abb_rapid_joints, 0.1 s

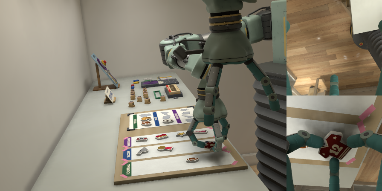R joints 83 13 -94 103 -131 104 98, 433 8 859, 0 0 -100, -76 65 0, 41, tips 0 -27 132, 26 15 132, -24 14 132. L joints 111 44 -100 89 -114 117 -84, 530 276 1057, 0 0 -100, 0 -100 0, 142, tips 0 82 147, 71 -41 147, -71 -41 147. Torso joints 344. Base. Camera 893 867 1251, -29 -93 -22, -94 32 -11
T_ROB_R: MoveAbsJ [82.7,13.1,-93.9,102.8,-131.2,104.4,97.8], vmax, fine, tool0;
T_ROB_R: g_MoveTo 40.6;
T_ROB_R: Set_thumb [0.0,-27.2,132.3];
T_ROB_R: Set_index [25.7,15.0,131.9];
T_ROB_R: Set_middle [-24.1,14.2,131.8];
T_ROB_L: MoveAbsJ [110.6,43.7,-99.5,89.0,-114.5,116.7,-84.3], vmax, fine, tool0;
T_ROB_L: g_MoveTo 142.1;
T_ROB_L: Set_thumb [0.0,82.0,146.6];
T_ROB_L: Set_index [71.1,-41.1,146.5];
T_ROB_L: Set_middle [-71.1,-41.1,146.5];
Set_torso [344.2];
Set_base [0.0,0.0,0.0];

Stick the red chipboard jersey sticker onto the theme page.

T_ROB_R: MoveAbsJ [85.6,24.2,-94.5,110.3,-128.6,103.5,89.5], vmax, fine, tool0;
T_ROB_R: g_MoveTo 25.7;
T_ROB_R: Set_thumb [0.0,-21.4,129.7];
T_ROB_R: Set_index [17.9,10.4,128.3];
T_ROB_R: Set_middle [-17.0,10.2,128.7];
T_ROB_L: MoveAbsJ [110.6,43.7,-99.5,89.1,-114.5,116.7,-84.3], vmax, fine, tool0;
